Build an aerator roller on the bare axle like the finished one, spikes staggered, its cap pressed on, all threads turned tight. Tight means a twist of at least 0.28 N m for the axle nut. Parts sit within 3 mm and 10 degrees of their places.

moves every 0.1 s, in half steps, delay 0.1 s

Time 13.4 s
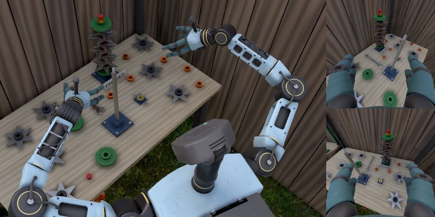C553 R522749524421550536542500591111t519434631i519566631m481566631r481434631e622740456 L439763468504550586600500495112t519566631i519434631m481434631r481566631e421739345

R501498498502500501500
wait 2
L498486499e498506505
L495470502e498506510
L485442504500498500500
L478416505500496500500
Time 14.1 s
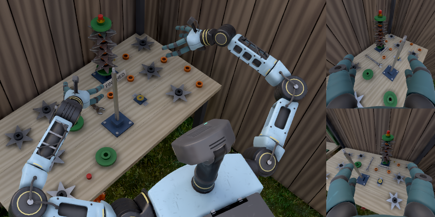C553 R522749524421550536542500591111t519434631i519566631m481566631r481434631e622740456 L439762468504550586600500495112t519566631i519434631m481434631r481566631e421740345

L474396508500494500500
L476392509500494500500
L480410506
L485434504
L491462500502498501500
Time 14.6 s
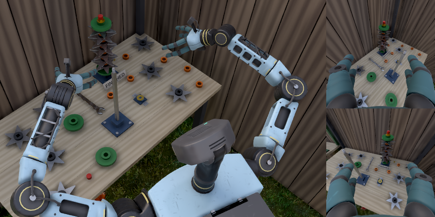C553 R522749524421550536542500591111t519434631i519566631m481566631r481434631e622740456 L433742470502551586600500498112t519566631i519434631m481434631r481566631e423735349

hold
hold
L501496498
hold
hold
B502502496
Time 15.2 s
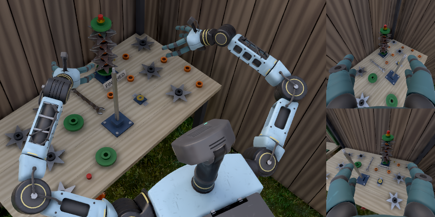C553 R522749524421550536542500591111t519434631i519566631m481566631r481434631e622740456 L432738470501550587600500499112t519566631i519434631m481434631r481566631e424734350

B506506483
B513512465
B519517449
B523520440
B524521438
